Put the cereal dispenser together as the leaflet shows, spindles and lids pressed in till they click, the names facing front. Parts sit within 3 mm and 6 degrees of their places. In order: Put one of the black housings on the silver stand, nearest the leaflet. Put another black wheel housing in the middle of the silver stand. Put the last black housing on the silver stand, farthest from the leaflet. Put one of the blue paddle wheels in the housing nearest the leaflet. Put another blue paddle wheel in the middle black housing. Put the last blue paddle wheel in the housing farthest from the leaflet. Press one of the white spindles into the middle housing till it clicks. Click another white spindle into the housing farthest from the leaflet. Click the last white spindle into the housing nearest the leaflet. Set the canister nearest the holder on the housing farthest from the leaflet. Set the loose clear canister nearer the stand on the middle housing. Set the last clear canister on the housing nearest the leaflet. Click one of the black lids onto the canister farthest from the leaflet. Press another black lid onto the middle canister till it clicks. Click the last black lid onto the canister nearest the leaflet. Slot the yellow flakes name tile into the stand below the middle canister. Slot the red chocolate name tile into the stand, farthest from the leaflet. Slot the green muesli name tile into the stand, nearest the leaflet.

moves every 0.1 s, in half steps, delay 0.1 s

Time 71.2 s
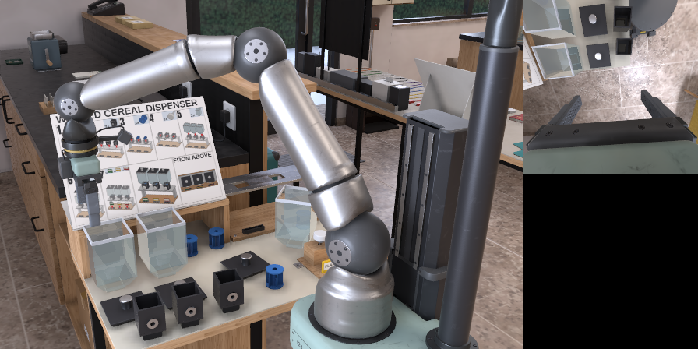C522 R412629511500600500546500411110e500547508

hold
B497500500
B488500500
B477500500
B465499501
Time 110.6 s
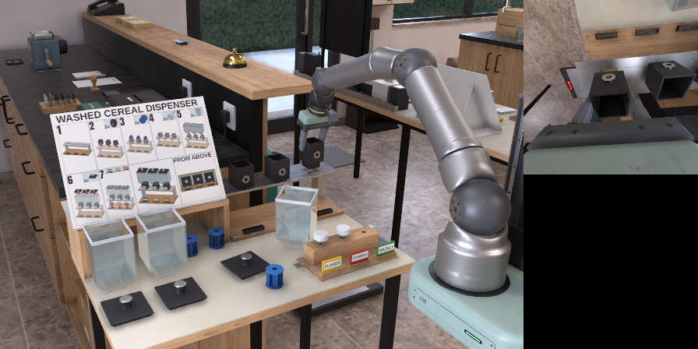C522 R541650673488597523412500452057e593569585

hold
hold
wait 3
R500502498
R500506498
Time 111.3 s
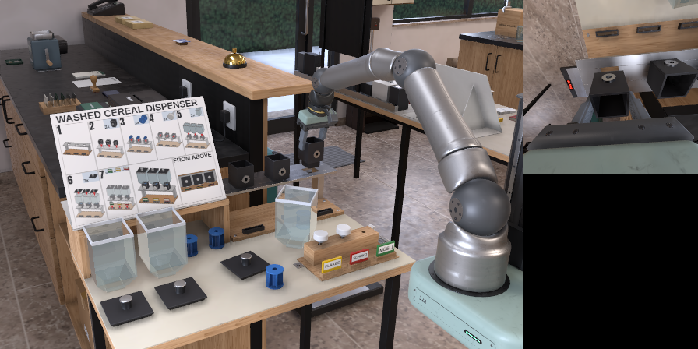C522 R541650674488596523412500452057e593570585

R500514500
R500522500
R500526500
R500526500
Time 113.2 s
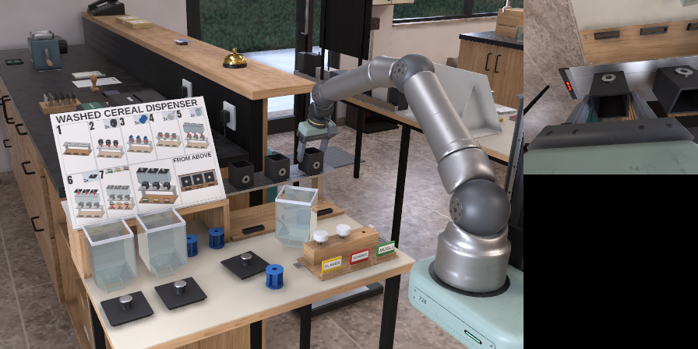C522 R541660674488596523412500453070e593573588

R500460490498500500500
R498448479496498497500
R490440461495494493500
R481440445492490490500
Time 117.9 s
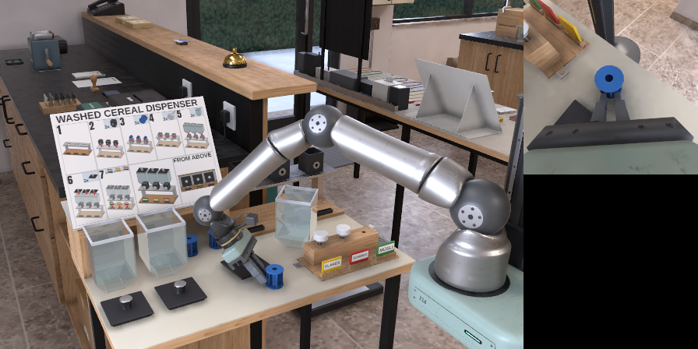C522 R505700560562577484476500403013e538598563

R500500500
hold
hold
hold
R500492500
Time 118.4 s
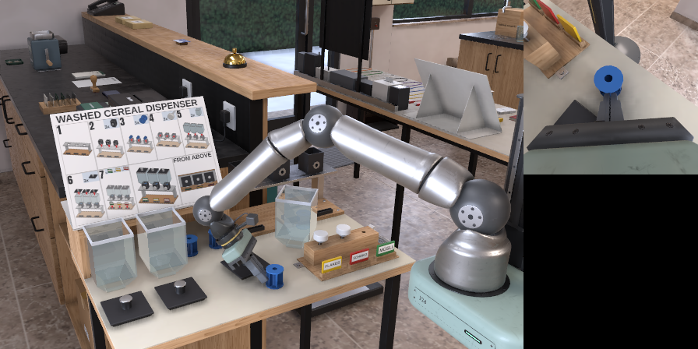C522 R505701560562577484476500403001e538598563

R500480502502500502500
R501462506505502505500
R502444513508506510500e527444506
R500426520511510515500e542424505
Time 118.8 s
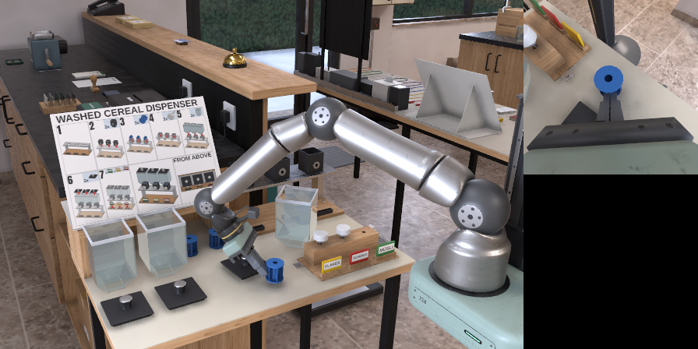C522 R505695561560579486475502403001e539594562

R501414527516512520500e550410496
R499412533520514522500
R496418540519514524500
R491430551519514524500
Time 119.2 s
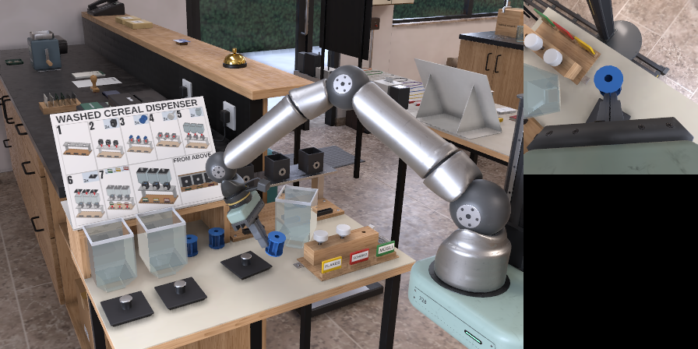C522 R505676568546589492465509407001e550575562

R488440559519514524500
R485448564521514525500
R482454568521514525500
R482456568521514525500e535470497
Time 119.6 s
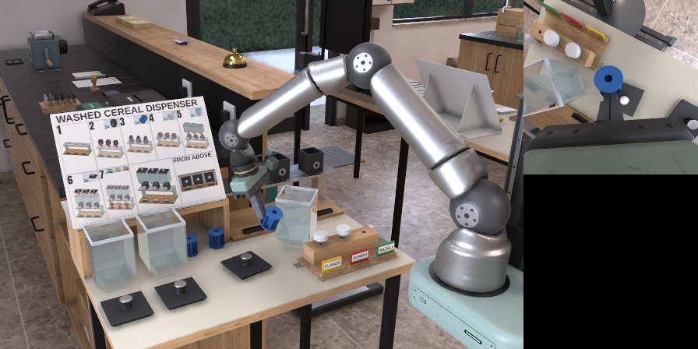C522 R502663581527596503452516413001e560562558

R482456570521514525500
R484454570521514525500
R482454570521516527500
R482454570521514527500
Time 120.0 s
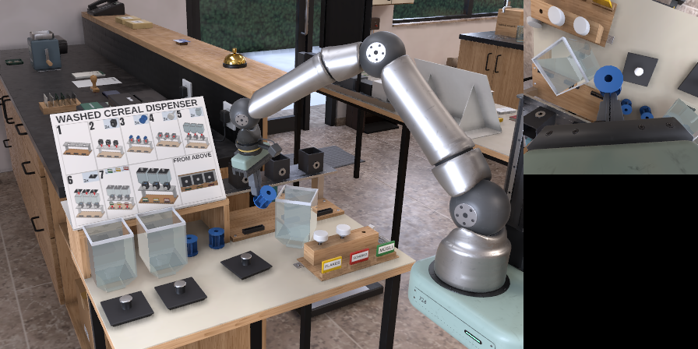C522 R498654596510598516440519422001e566556557

R484454570521514525500
R482454570521514525500
R481454572521514527500
R480462576521514527500
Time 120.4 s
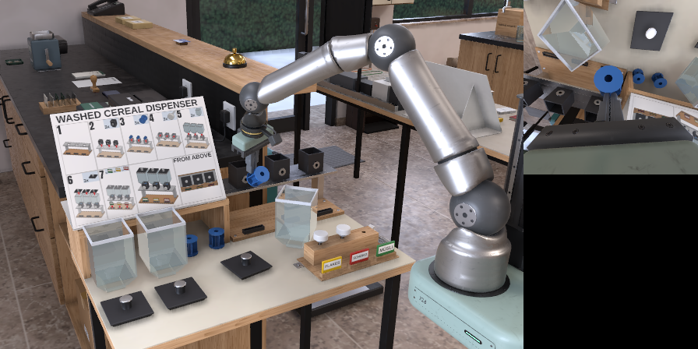C522 R494643612494595532428518433001e571552555

R477470583521514525500e502504509
R473482590521514525500
R470492596521514525500
R471500590520514522500
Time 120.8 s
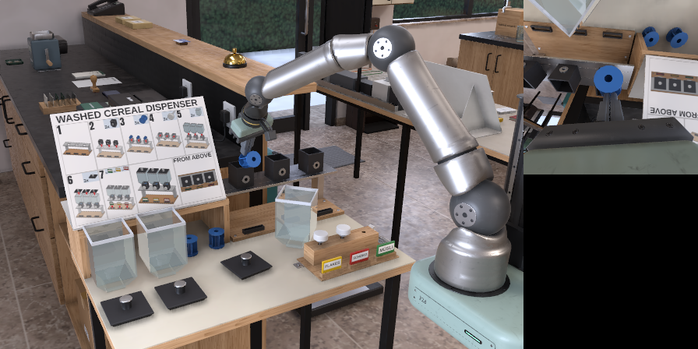C522 R489638631481586547418513444001e571553556

R473504580516512520500
R480504559513508515500
R488502538508504510500
R494500517505502505500
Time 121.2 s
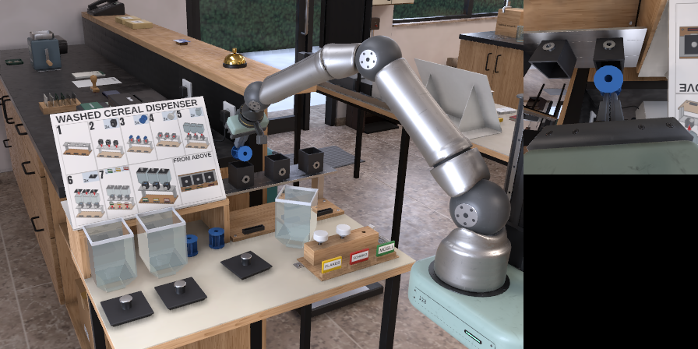C522 R484638646474577558413507451001e565559560

R499502506
hold
hold
hold
hold
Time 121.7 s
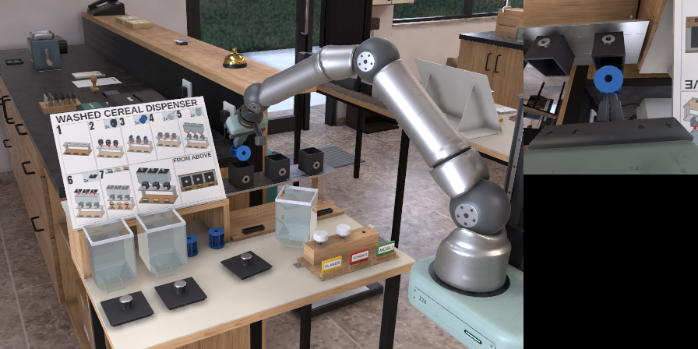C522 R483638647473576559413507452001e564559560

hold
R502514500500500502500
R502526500
R499522504
R497510505
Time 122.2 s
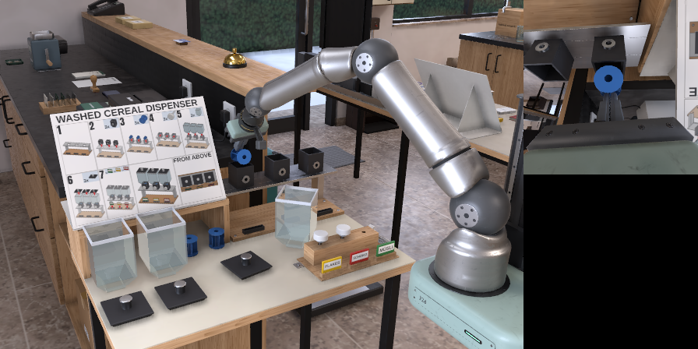C522 R484642648473576559413506452001e564560560

R499508504502498502500
R500512498505500503500
R503518495515500507500e474494466
R502524492522500511500e450498435
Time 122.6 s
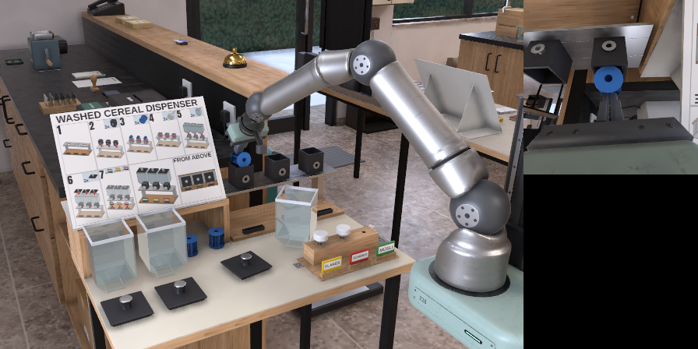C522 R484644648471573562412506452001e562561560

R504516491518500510500e443502429
R502504492509500506500e468502457
Re490500488
hold
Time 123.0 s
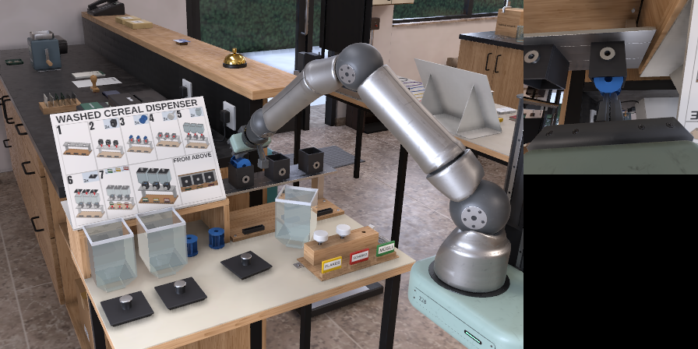C522 R484647647467564569412506452001e553561548

hold
hold
R500506500
R500512500
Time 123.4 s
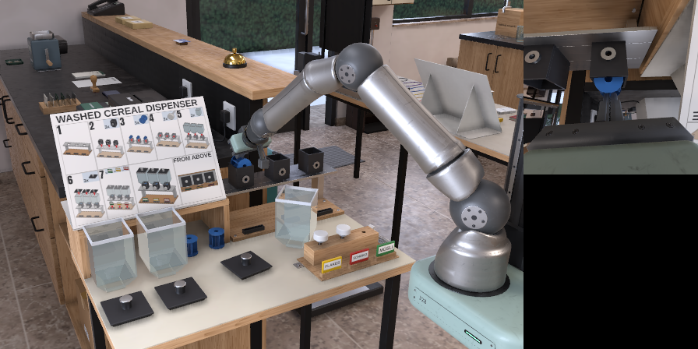C522 R484647647467564569412506452001e553561548

R500522500
R498528500
R500530500
R500530500
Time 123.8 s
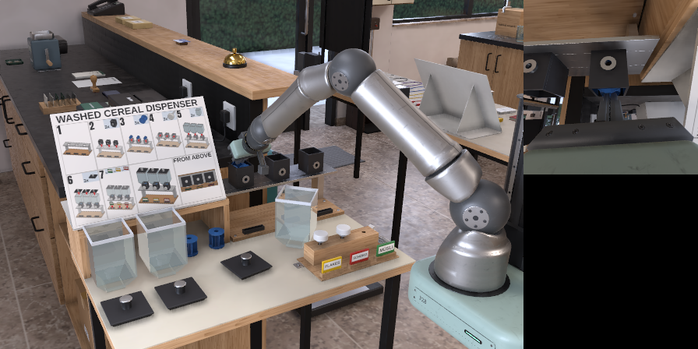C522 R484652647467564569412506452001e549563546

R500522500
R500514500
R500506500
R500504500500500500512
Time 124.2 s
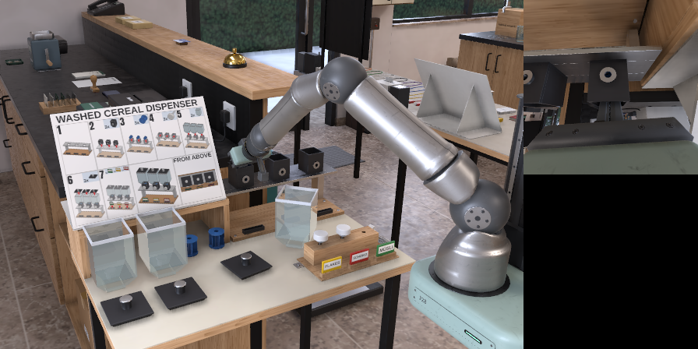C522 R484657647467564569412506452001e544567544

hold
hold
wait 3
R503490496
R503478495
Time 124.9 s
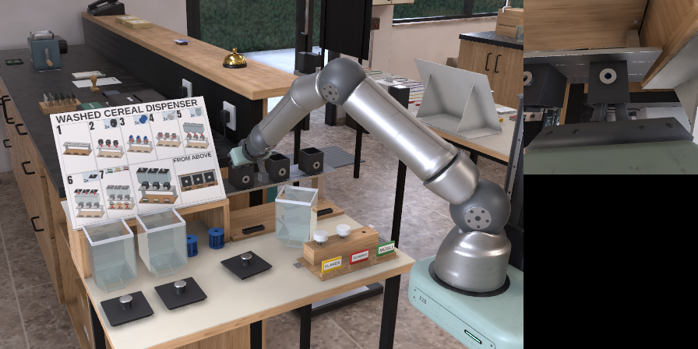C522 R484657647467564569412506452012e544568544

R504462493
R504450489e547460512
R506448483497504504500e552458513
R504458480493508507500e547464512
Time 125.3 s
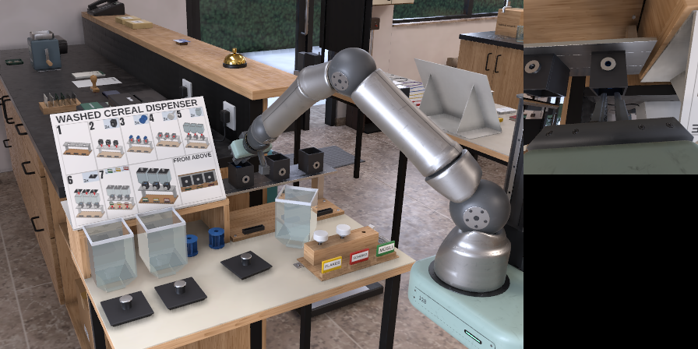C522 R485649645467564569412506452012e550561545

R501478478488514510500
R497496473483518513500
R496510471478522516500
R495516473478524518500
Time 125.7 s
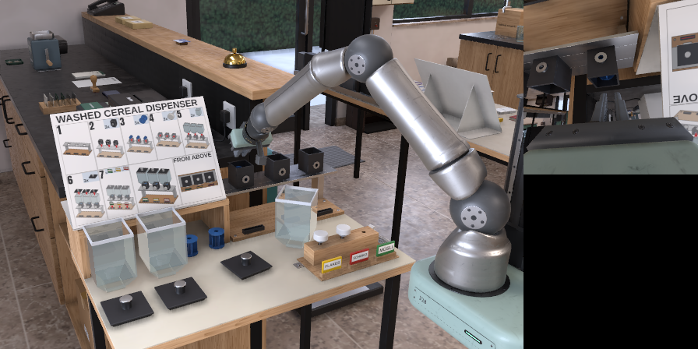C522 R485644640469568567408495461012e558556546

R493518472478524518500
R492518470478522518500
R496518471478524518500
R494518470476524518500
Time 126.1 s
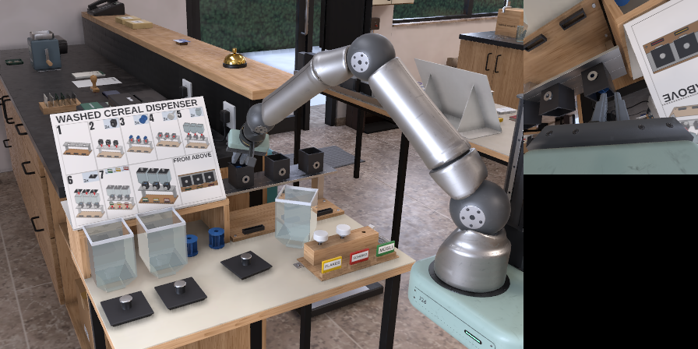C522 R484647633470574560405477481012e559556548

R494518470476524518500
R494516470478524518500
R492516468478522518500
R494518470478524518500
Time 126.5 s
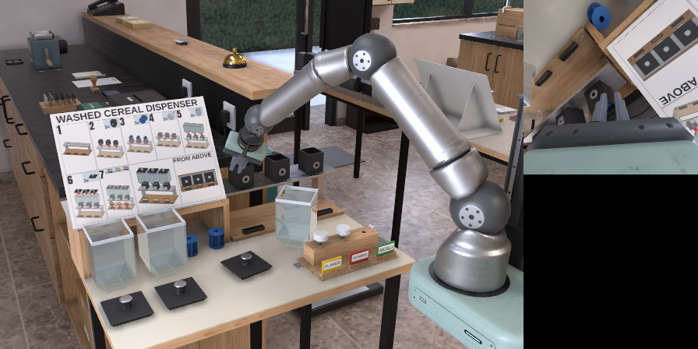C522 R482651627470580552407463504012e560555549

R493518472478524518500
R490516469478522516500
R494516470476524516500
R492516468476524518500
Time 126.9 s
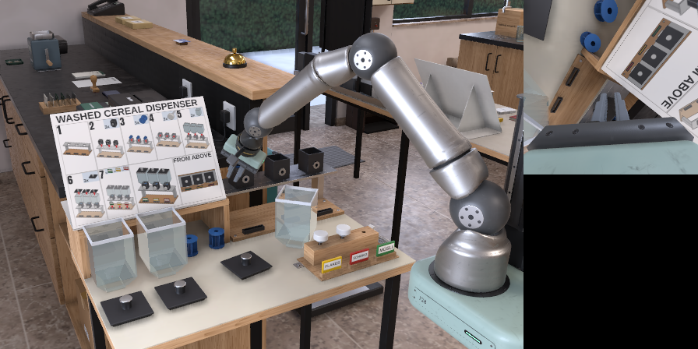C522 R481655620468584544416453527012e560555549

R492516470478524518500
R492516472478524518500
R492516470478524518500
R494516470478524518500
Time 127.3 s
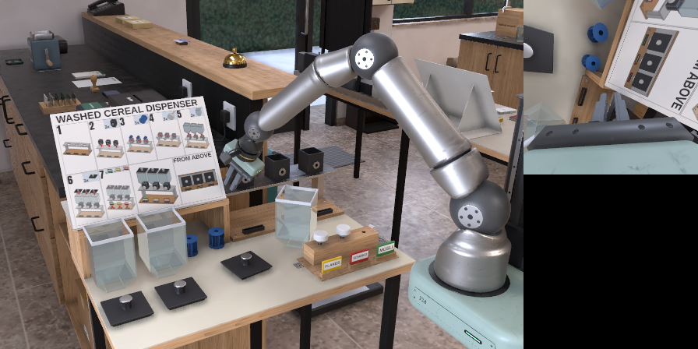C522 R479658613464586536430449550012e561556550

R492516470478522518500
R492516472478522518500
R492516472478524518500
R490514469478524518500
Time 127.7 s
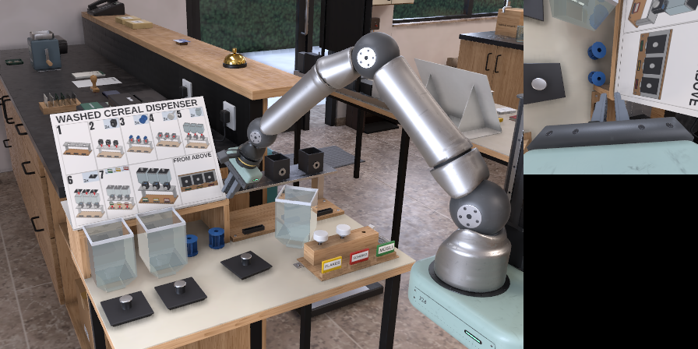C522 R477662607458586529448451570012e562556552

R492516470478524518500
R491518474478524518500
R488524477478524518500
R486530481478524518500
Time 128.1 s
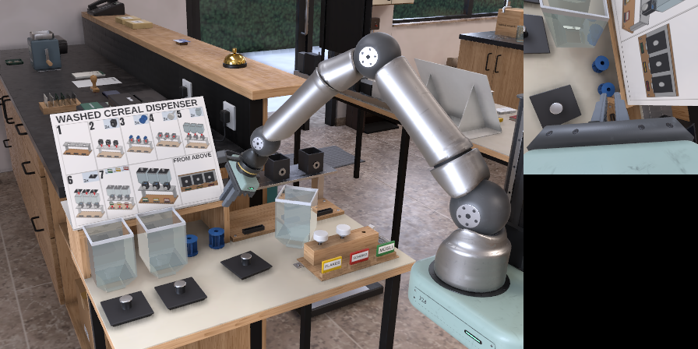C522 R475665600451584523469458585012e563556554

R482538486476524518500
R481544492476524518500
R479550494478522518500
R479550494480522518500
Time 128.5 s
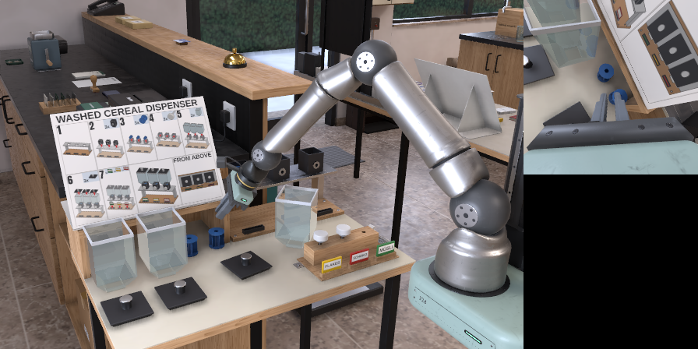C522 R471674598444580518491472595012e563562562

R478550496478524520500
R478548498478524520500
R480544498480522516500e499552543
R485538495483520515500e497546532
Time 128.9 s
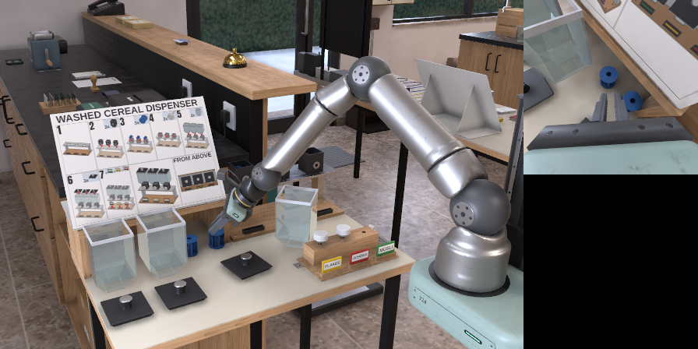C522 R467685597436575516511488599012e564574574

R489528496487514512500
R494520499491508506500
R496510499495504503500
hold
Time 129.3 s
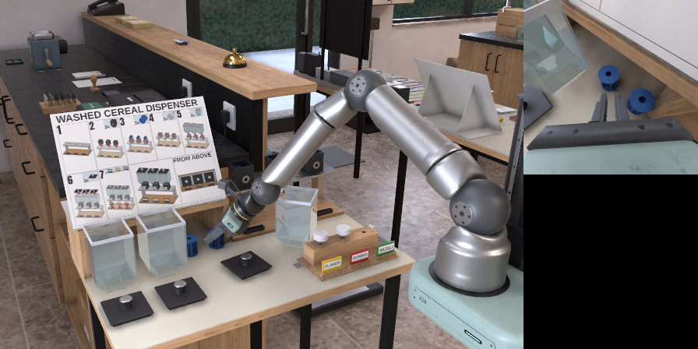C522 R464691596431571516523499597012e563581579

hold
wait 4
R494506501
R487512502
R481522502
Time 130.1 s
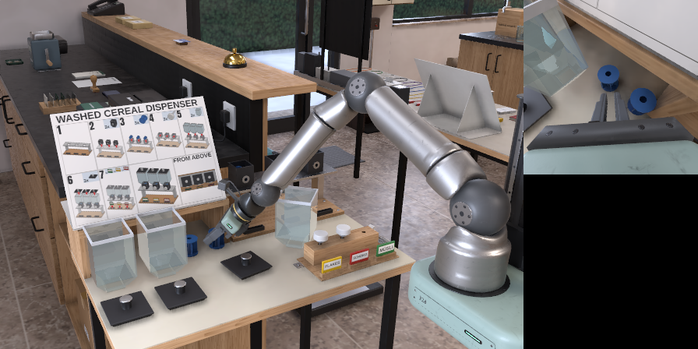C522 R463692596431571516523500597012e563583580

R475526503500502500500
R473528505
R479524504502502500500
R487518503
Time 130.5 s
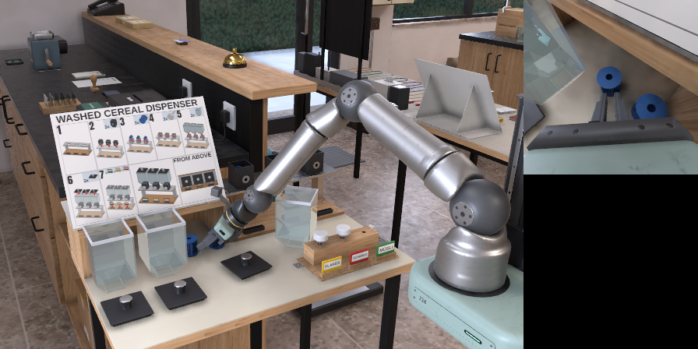C522 R458697597431571517524500597012e558588579

R491508502
R496504501
hold
hold
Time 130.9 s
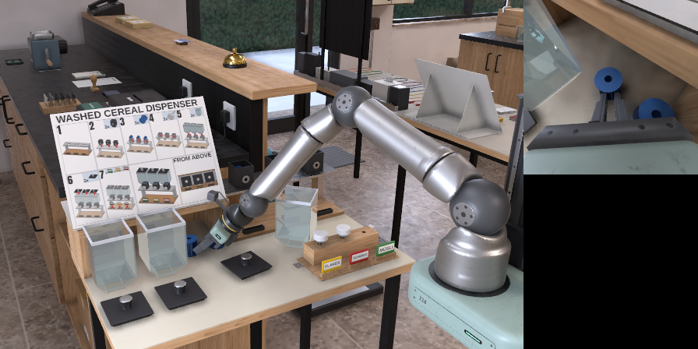C522 R456700597431570518525499597012e556591579

R500498500500500500487
hold
R500500500
hold
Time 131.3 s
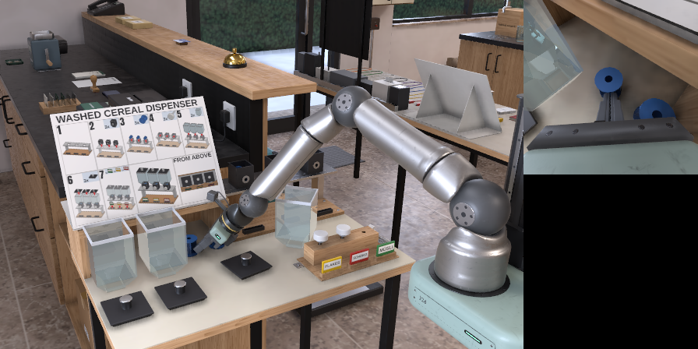C522 R456700597431570518525499597001e556591579

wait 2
R507496497
R513488495
R522474490502496498500
R534462484505492495500
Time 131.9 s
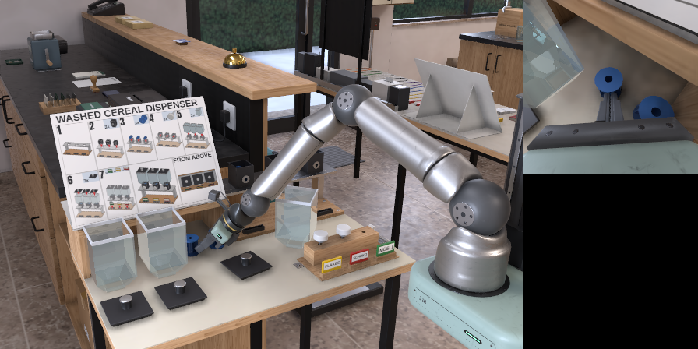C522 R457699597431570518525499597001e557589579

R542450482510488492500
R549444481515482489500
R553438480517476487500
R555436483519474486500
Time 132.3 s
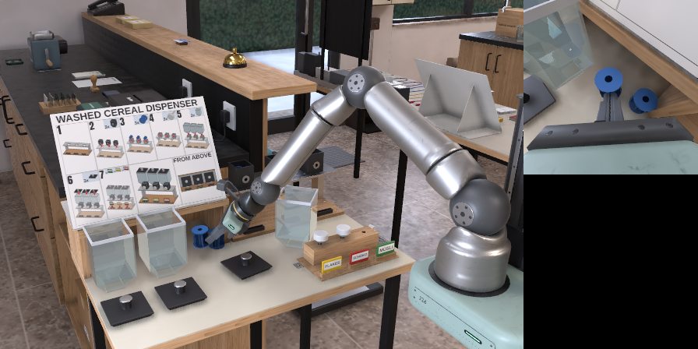C522 R466688593434573517515491598001e563576575

R556438485522472484500
R553440489522472484500
R547446498520472484500
R541454508520472484500
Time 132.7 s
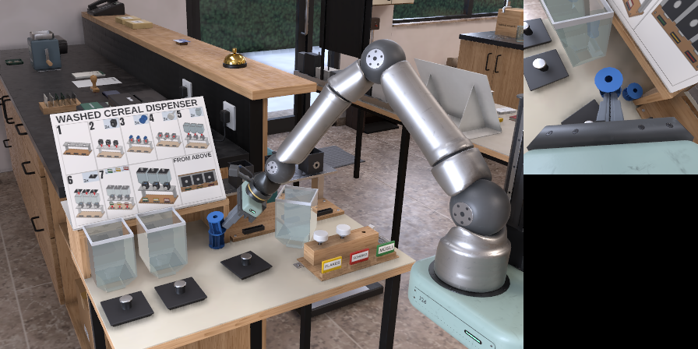C522 R478675589439577516493475597001e571560566

R534462521520472484500
R531468529522474484500
R528470534521474486500
R527470536519472486500
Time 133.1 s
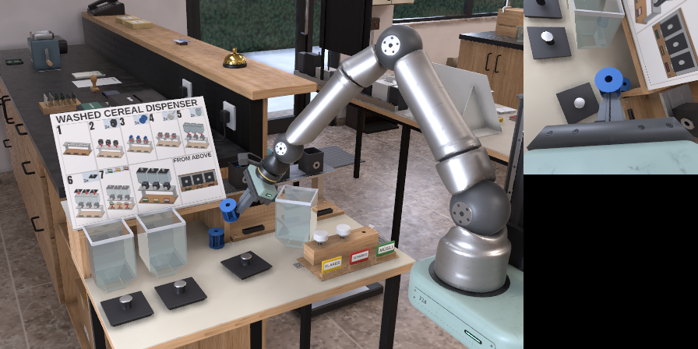C522 R486666593445582516470463588001e577552560

R529472539520472484500
R526470534522474484500
R526470534521474486500e523490499
R527470536519472486500e527494506
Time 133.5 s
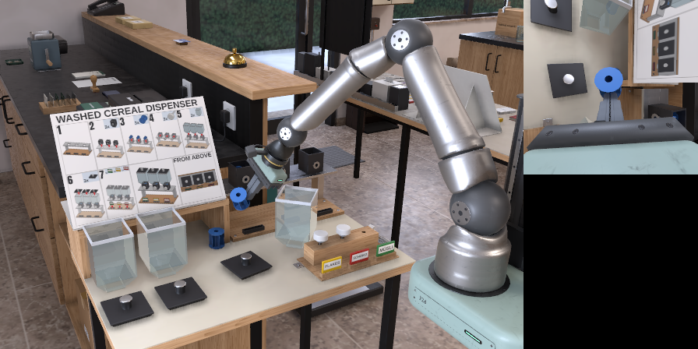C522 R492659601452586518448455572001e581549559

R529472539520472484500e524492503
R526472534521474486500e519492498
R525470536521474486500
R527470536522474484500
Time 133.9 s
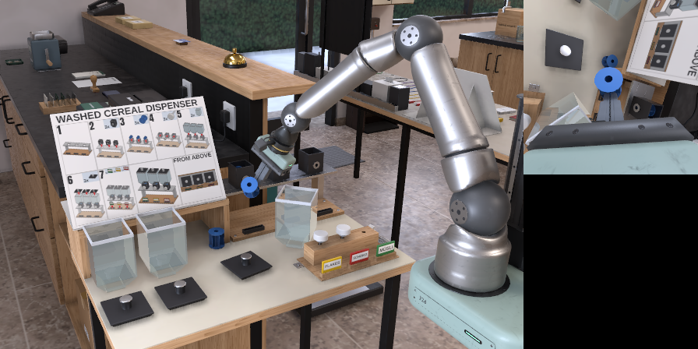C522 R498653609457588522429452552001e587547559

R527470536520474484500
R527470536519474486500
R527470538521472486500
R525470536521472486500
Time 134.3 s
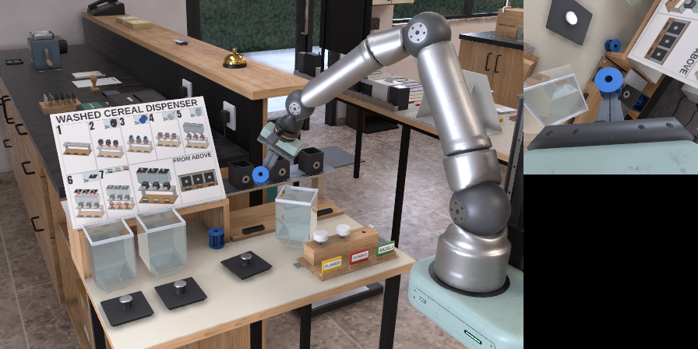C522 R505646617462588528416455529001e591546559

R525470538520474484500
R524470540522474484500
R521478547521472486500
R517484557519472486500e514512523
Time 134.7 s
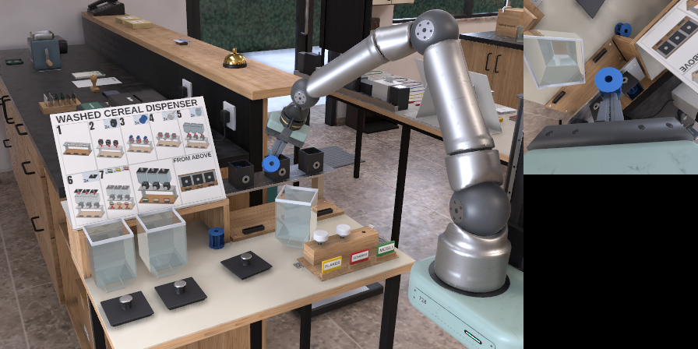C522 R510640625466587535407463503001e594545558

R510492569520474484500e507522536
R502498578521474486500
R499504586521474486500
R498506587521474486500
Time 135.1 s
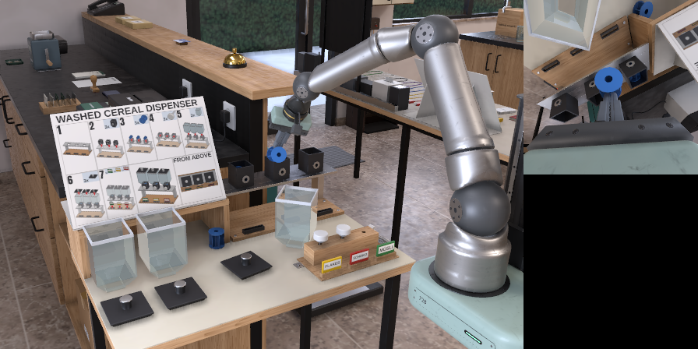C522 R513637640468585541406475479001e596549565

R496504579519476486500
R498504571517478487500
R498502551514484493500
R499500533509490496500
